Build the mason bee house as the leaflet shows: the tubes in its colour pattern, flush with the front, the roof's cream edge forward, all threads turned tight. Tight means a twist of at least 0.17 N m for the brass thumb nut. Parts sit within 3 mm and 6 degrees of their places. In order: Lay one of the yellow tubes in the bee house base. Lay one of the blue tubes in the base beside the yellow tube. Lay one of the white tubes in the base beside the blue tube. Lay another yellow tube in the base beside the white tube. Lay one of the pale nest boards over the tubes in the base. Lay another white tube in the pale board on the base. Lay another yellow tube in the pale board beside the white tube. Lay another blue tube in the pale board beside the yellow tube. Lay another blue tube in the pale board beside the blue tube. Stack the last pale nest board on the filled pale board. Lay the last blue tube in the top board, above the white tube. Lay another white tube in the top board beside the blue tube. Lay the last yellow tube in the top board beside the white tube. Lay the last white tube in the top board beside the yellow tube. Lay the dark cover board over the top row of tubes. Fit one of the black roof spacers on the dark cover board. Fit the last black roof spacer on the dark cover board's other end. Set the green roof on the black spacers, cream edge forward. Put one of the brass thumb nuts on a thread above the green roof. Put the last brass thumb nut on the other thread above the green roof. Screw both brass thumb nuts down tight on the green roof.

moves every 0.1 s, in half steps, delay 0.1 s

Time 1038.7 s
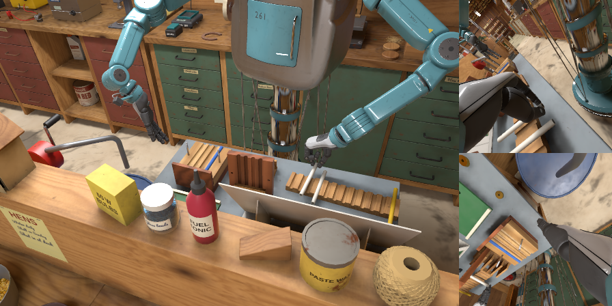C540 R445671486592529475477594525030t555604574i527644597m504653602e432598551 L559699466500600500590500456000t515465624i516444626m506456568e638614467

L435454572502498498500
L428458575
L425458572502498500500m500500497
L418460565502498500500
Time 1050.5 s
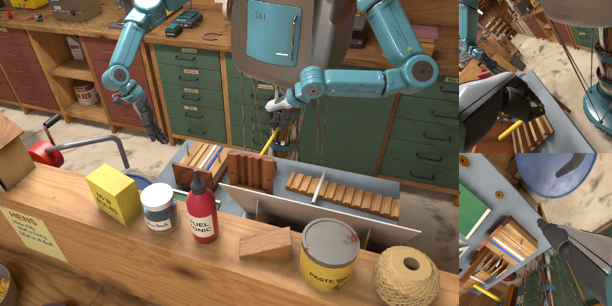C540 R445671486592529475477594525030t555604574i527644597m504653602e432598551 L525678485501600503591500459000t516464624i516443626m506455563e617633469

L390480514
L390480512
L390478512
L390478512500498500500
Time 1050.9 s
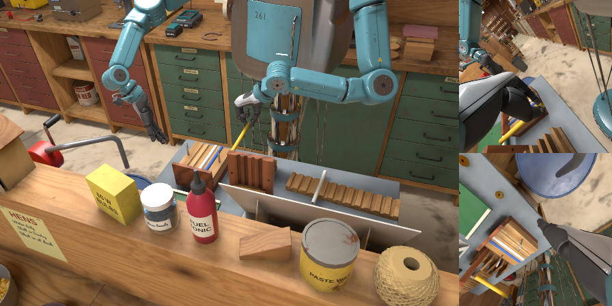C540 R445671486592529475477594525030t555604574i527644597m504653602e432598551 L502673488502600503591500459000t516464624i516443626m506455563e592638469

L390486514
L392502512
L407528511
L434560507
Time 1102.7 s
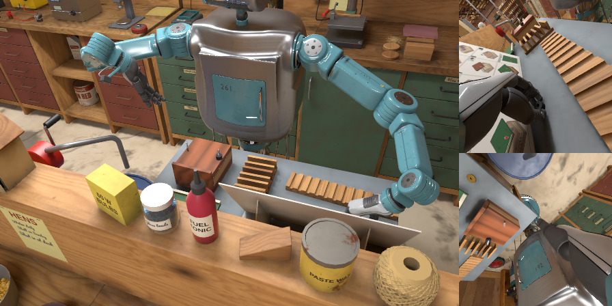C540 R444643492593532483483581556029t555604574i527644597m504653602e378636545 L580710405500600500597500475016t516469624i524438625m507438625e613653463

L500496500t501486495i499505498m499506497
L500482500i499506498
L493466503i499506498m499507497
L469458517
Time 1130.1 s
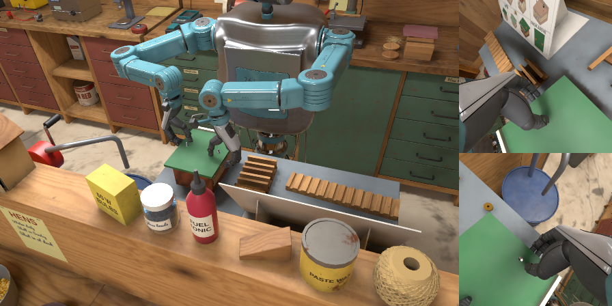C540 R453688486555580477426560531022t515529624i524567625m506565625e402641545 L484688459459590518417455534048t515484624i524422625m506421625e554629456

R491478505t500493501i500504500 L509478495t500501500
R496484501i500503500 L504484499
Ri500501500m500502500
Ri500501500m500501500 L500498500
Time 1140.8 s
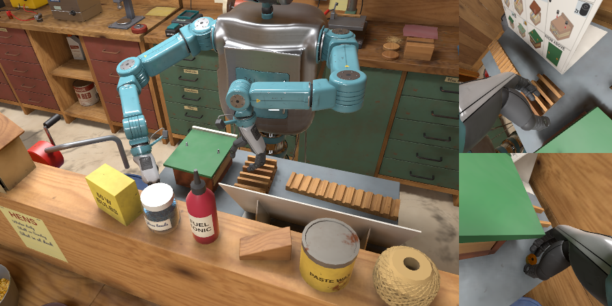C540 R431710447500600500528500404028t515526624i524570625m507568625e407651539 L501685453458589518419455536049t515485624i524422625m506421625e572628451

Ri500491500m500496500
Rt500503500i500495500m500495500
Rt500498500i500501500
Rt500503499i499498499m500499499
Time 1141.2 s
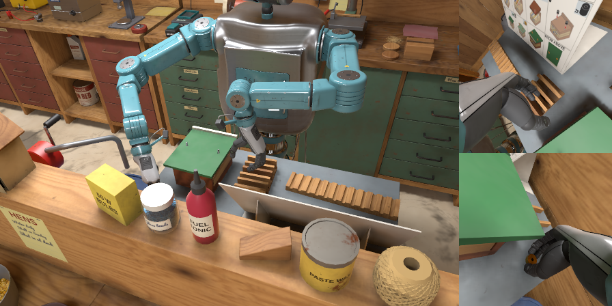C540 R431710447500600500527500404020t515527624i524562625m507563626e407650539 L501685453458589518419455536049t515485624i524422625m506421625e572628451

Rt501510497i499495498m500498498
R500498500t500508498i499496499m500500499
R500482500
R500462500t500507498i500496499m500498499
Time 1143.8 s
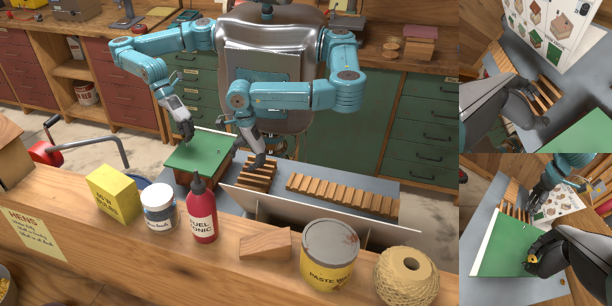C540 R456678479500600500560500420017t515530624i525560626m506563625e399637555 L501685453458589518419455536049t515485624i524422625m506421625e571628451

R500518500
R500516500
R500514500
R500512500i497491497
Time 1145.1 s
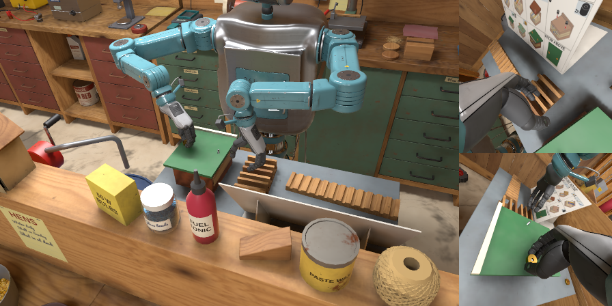C540 R456684479500600500560500420019t515528624i524562626m506563625e399639556 L501685453458589518419454536049t515485624i524422625m506421625e572628451

Rt500507498i499495498m500497499
Rt499500500i500499500m500499500
Rt500499500i500501500m500501500
Rt500498500i500502500m500502500
Rt500498500i500502500m500503500
Rt500497500i499502500m500503500
Rt500497500i499507499m500504500
Rt500498500i500507499
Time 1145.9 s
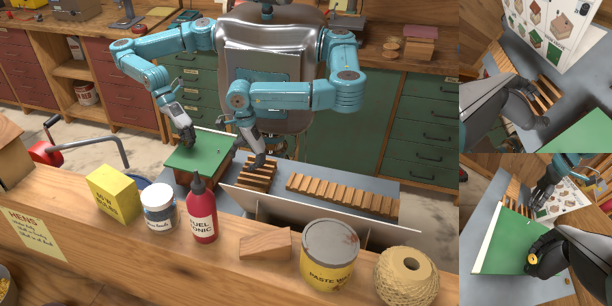C540 R456684479500600500560500420026t515526624i523566626m506567625e399639556 L501685453458589518419455536049t515485624i524422625m506421625e571628451

Ri501504499
hold
Ri500499500
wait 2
R500482500t500495500i500504500m500505500 L502500498
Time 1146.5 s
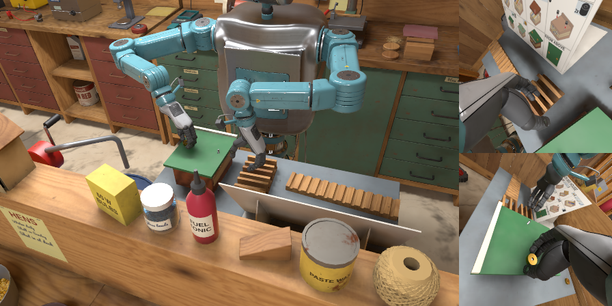C540 R456684479500600500560500420029t515525624i524569625m506569625e399639556 L501685453458589518419455536049t515485624i524422625m506421625e572628451

R494466497500502500500 L505500497
R465474482500514500500 L509500497
R433492466500524500500 L511500496
R412506457500530500500 L513500494
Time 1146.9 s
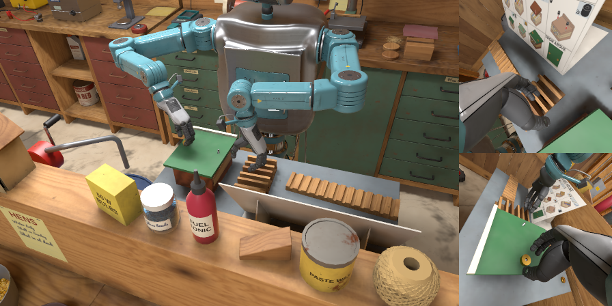C540 R451679476500600500554500416038t515520624i524573625m506574625e399637557 L503685452458589518419454536049t515485624i524422625m506421625e573628451

R406516454500532500500e499498504 L515500494
R405520451500534502500e501498496 L517500493
R407518448498536502500 L520500491
R419520442498538502500 L522500490
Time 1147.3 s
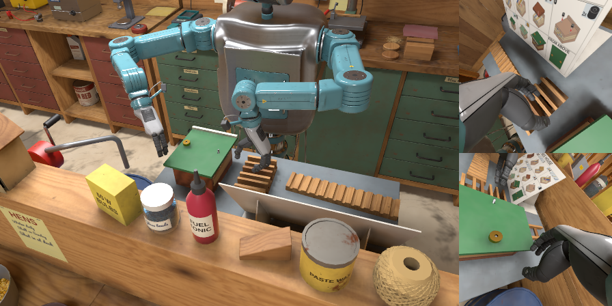C540 R431682466500600500532500405039t515520624i524573625m506574625e399638556 L506685451458589518419454536049t515485624i524422625m506421625e577628450

R432520434500538500500 L524500490
R452522427500538500500 L524500490
R467522419500538502500 L524500490
R484520412500538502500 L522500492
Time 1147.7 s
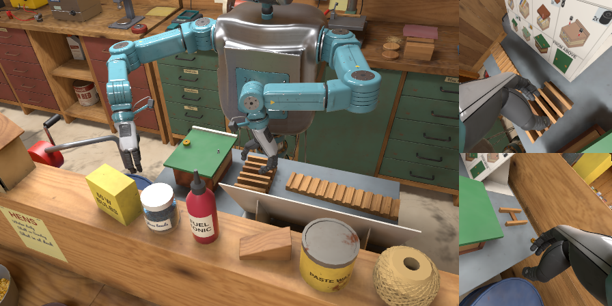C540 R417687452501600501505501400039t515520624i524573625m506574625e402640544 L511685449458589518419454536049t515485624i524422625m506421625e582628450

R502518407498538502500e541504414 L519500493
R514520405498538502500e552502409 L517500493
R518522404498536502500e563504405 L515500492
R519532410498534502500 L513500494e512494500
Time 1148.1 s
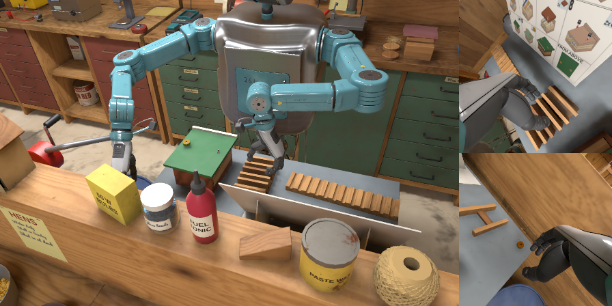C540 R417691432501600501477501403039t515520624i524573625m506574625e413641525 L515685447458589518419454536049t515485624i524422625m506421625e586628450

R519542424500528502500 L511500496
R514544454500518502500 L507500497
R507538481 L506502499
R503522494498502502500
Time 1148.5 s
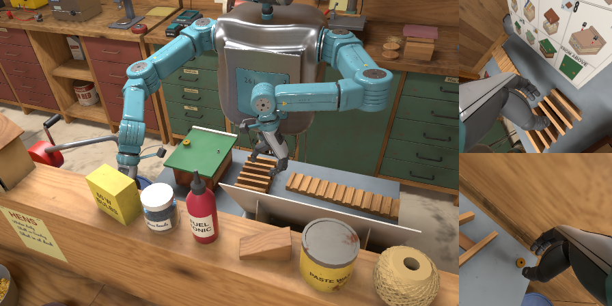C540 R420699419501600501460501408039t515520624i524573625m506574625e425645514 L517685446458589518419454536049t515485624i524422625m506421625e588627450

hold
hold
hold
hold
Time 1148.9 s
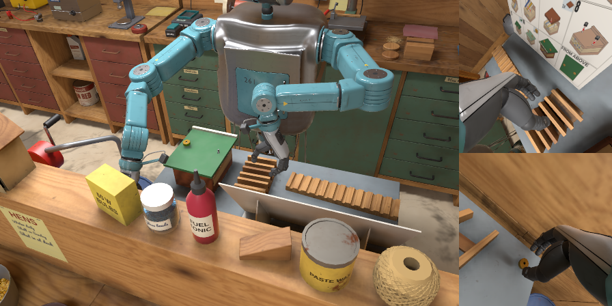C540 R420701419500600500460500408039t515520624i524573625m506574625e425645514 L517685446458589518419455536049t515485624i524422625m506421625e588627450

hold
hold
R498514500
R496526499t500503500i500498500m500497500
R498532498i500499500m500498500
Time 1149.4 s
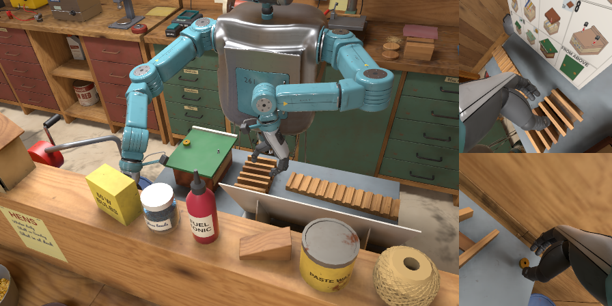C540 R420704419500600500460500408038t515520624i524573625m506573625e426647514 L517685446458589518419455536049t515485624i524422625m506421625e588627450

R498530498t500508499i500497500m500496499
R500528500t500501500i500501500m500499500
R500522500t500505499i500498500m500497499
R500512500t500499500m500499500
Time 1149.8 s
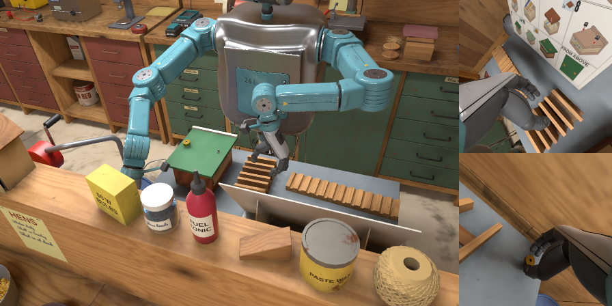C540 R420710419500600500460500408031t515525624i524572625m506570625e427649513 L517685446458589518419455536049t515485624i524422625m506421625e588627450

R500504500500502500500t500505500i500493500m500493500
Rt500502501m500496501
Rt500505500i500499500m500498500
Rt501512497i499496499m500496498
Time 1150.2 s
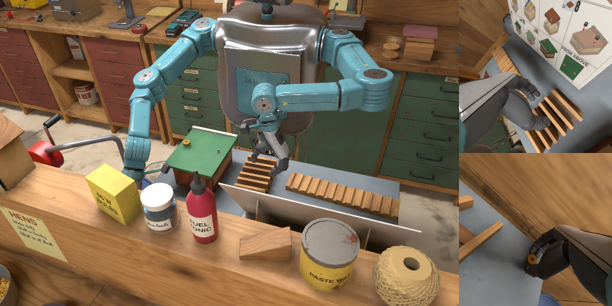C540 R420710419500600500459500409023t515528624i524566625m506566625e428650513 L517685446458589518419455536049t515485624i524422625m506421625e588627450

Rt501516495i499494498m500493497
Rt501513496
Rt500511497m500492498
R500496500
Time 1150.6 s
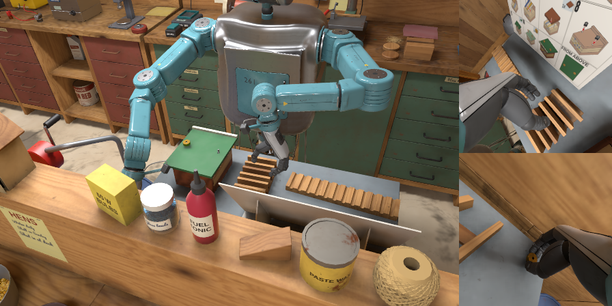C540 R420710419500600500459500409018t516532623i523565625m506565625e428650513 L517685446458589518419455536049t515485624i524422625m506421625e588627450

R500482500
R502464500m500493497
R505438505500498500500
R512418510500496500500
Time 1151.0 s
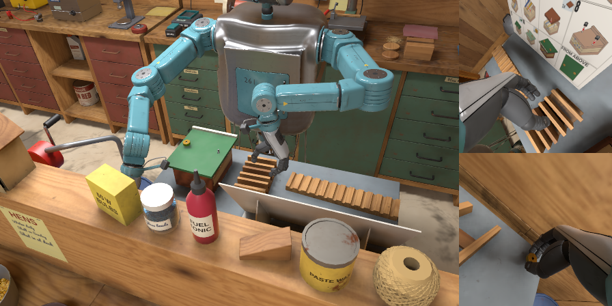C540 R420703419500600500460500409018t516532623i523565624m506565625e425646514 L517685446458589518419454536049t515485624i524422625m506421625e588627450

R529412523500490500500e464456522
R547418536500484500500e460458530
R563438549500480500500
R573458557502476500500 L500500500
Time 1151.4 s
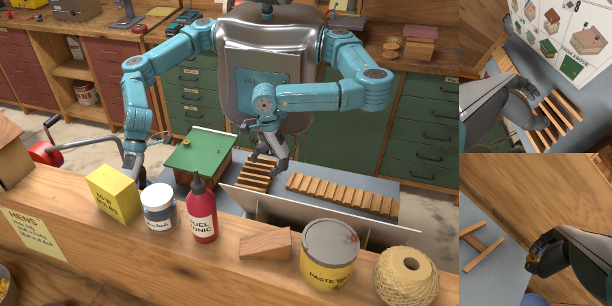C540 R430686426500600499469499405018t516532623i523565624m506565625e417639520 L517685446458589518419454536049t515485624i524422625m506421625e588627450

R580476564502474498500
R584484565502472498500
R586490565502472498500e482496523
R586492565502472498500e484492520
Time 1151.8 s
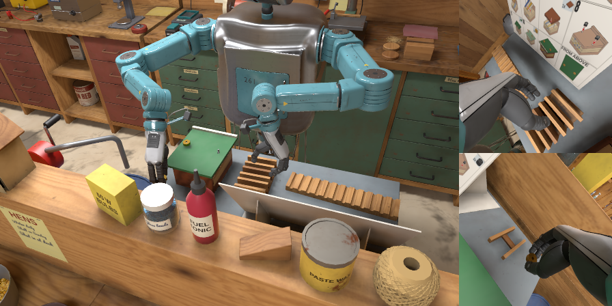C540 R447681440500600499489499401018t516532623i523565624m506565625e412638527 L517685446458589518419454536049t515485624i524422625m506421625e588627450

R584492567502472498500
R584490567502472500500
R586490565500472498500
R587490563500472498500
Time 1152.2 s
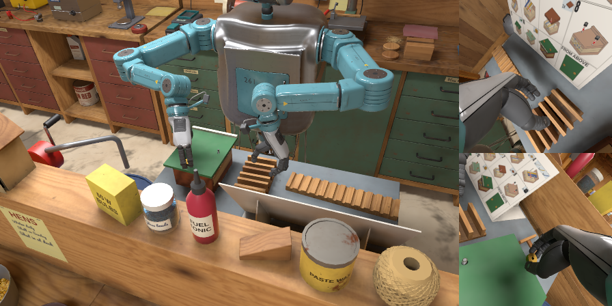C540 R465679454500600499509499400018t516532623i523565624m506565625e410637529 L517685446458589518419454536049t515485624i524422625m506421625e588627450

R581492562502474498500
R573492557502476498500e508492489
R556494542502482500500
R536496526500488500500
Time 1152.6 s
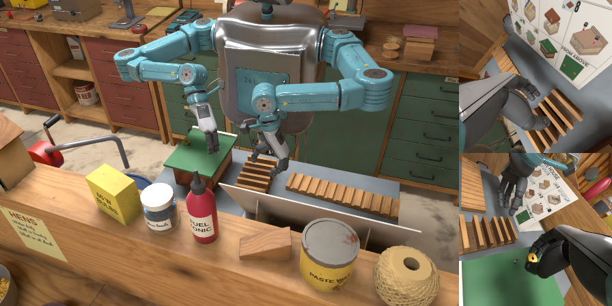C540 R480677466500600499526500403018t516532623i523565624m506565625e411636527 L517685446458589518419454536049t515485624i524422625m506421625e588627450

R518498513
hold
hold
hold
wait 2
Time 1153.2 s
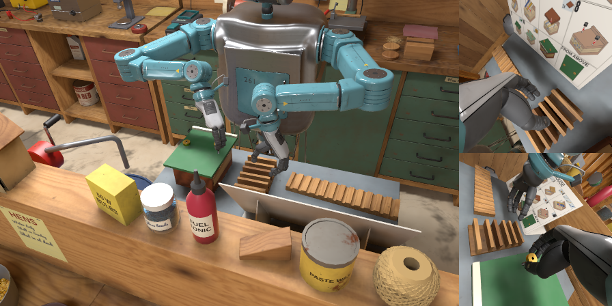C540 R482677467500600499528499404018t516532623i523565624m506565625e412636527 L517685446458589518419455536049t515485624i524422625m506421625e588627450

hold
R500508502
R500518502
R500520502
R498516502
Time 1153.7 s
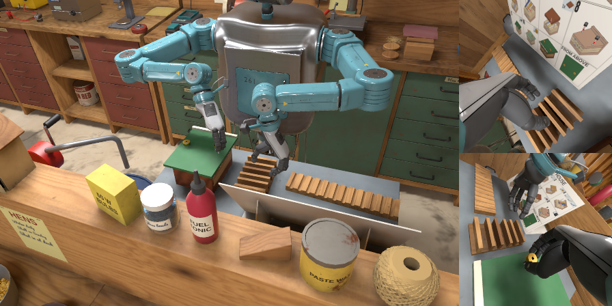C540 R482680467500600499528499404018t516532623i523565624m506565625e411638527 L517685446458589518419455536049t515485624i524422625m506421625e588627450

R498514500
R500514500
Rt499511496
R500504500
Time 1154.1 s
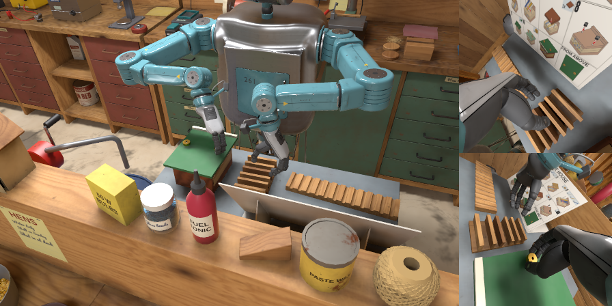C540 R482683468500600500528500404018t516532623i523565624m506565625e411640527 L517685446458589518419455536049t515485624i524422625m506421625e588627450

hold
R500500500
hold
R500504500
R500508500
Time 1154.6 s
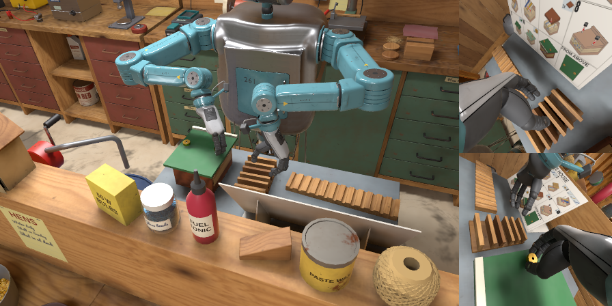C540 R482683468500600499528499404018t515532623i523565624m506565625e411640527 L517685446458589518419455536049t515485624i524422625m506421625e588627450

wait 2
R500502500t500509498i500497499m500495498
Rt500503500i500499500m500498500
Rt500499500i500501500m500501500
Rt500499500i500502500m500501500
Rt500498500i500502500m500502500
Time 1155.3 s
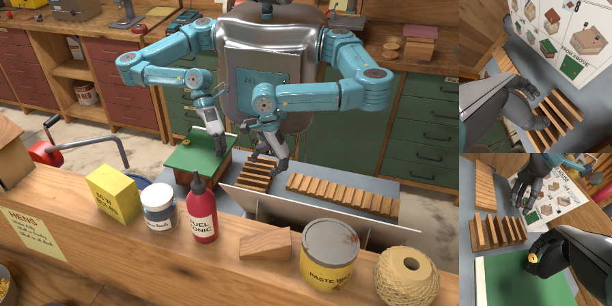C540 R482684468500600499528499404021t515530624i524566624m506566625e411640528 L517685446458589518419454536049t515485624i524422625m506421625e588627450

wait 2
R500500500i500499500
Rt500498500i500500501m500501500
Rt500497500i500501500m500502500
Ri500502500
R500498500t500497500i500503500m500502500 L500500500500502500500t500497500i500503500m500502500
R500482500 L493498505496512499500t500495500i500505500m500505500
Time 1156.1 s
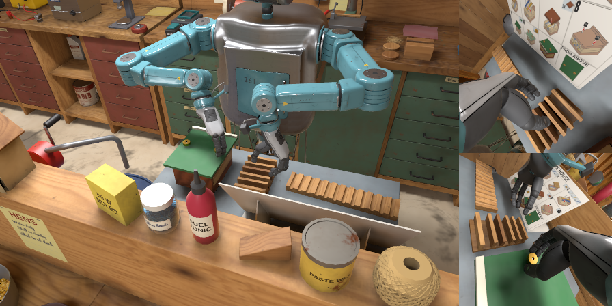C540 R482684468500600499528499404028t515526624i524568625m506569625e411640528 L517685446458589518419455537048t515485624i524422625m506421625e588627450

R496468501500496500500t500498501 L486496508492522499500i500505500
R483468505500486500500 L482494511492530497500t500496500i500505500m500505500
R468476511502476500500 L482494513490532496500t500496500i500504500m500504500
R457486515502468500500 L480494513490534498500t500496500i500503500m500504500
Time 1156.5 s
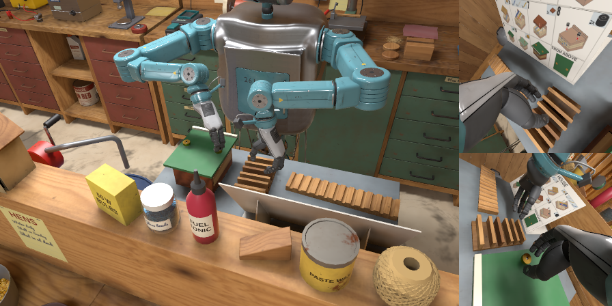C540 R479678469500600500537500407031t515524625i524569625m506570625e409637531 L514684448464591521427459555037t515480624i524428626m506427625e585626450

R454496519500464500500 L480494513490534498500m500501500
R452500518500464500500 L480494513490534498500t500499500i500501500m500501500
R452498518500464500500 L478494512490534498500t500497500i500502500m500501500
R452498518500464500500e483492542 L478496512490534498500t500499500i500501500
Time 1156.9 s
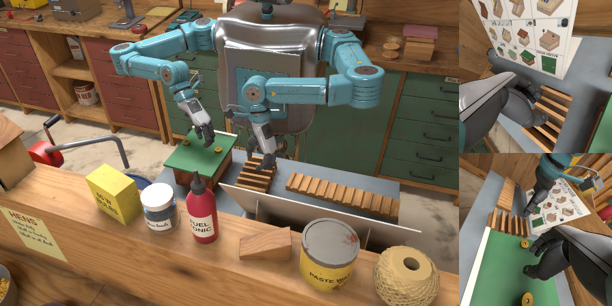C540 R469677473500600500560500420031t515524625i524569625m506570625e403636542 L510683451471593522443464574032t515477625i524430625m506429625e581624450

R452500520500464500500 L480496513490532498500
R454498519500464500500 L480494511490532498500i500499500
R459498517500462500500 L478492512490534498500e483484503
R465500514500462500500 L478494512490534496500
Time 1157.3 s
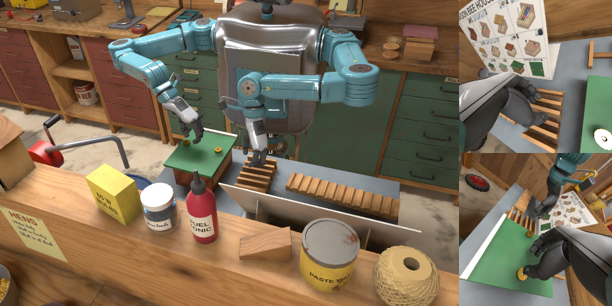C540 R459677477500600500580499440031t515524625i524569625m506570625e400636549 L506682454478595522463471589031t515476624i524430625m506430625e578622451

R469500513500464502500 L478494512490534498500
R474498512500464502500 L476494512490534498500
R478498510500462500500 L476494512490534498500
R482500509502462500500 L475494514490532498500
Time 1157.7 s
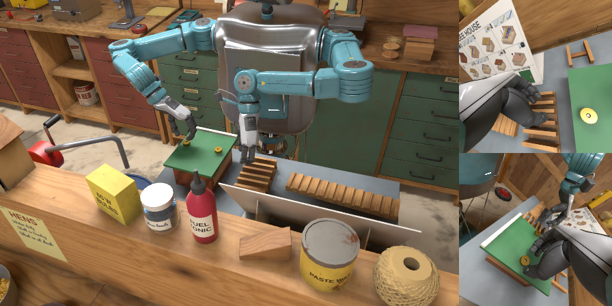C540 R453676480501600499593499464031t515524625i524569625m506570625e400637550 L501681456485597519487479597031t515476624i524430626m506430625e574621451

R485498508500464500500 L477494514492532499500
R491498505500464500500 L478492512490534498500
R495500503500464502500 L475492514490534498500
R500500500500464502500e511494469 L475494514490534498500e485486506
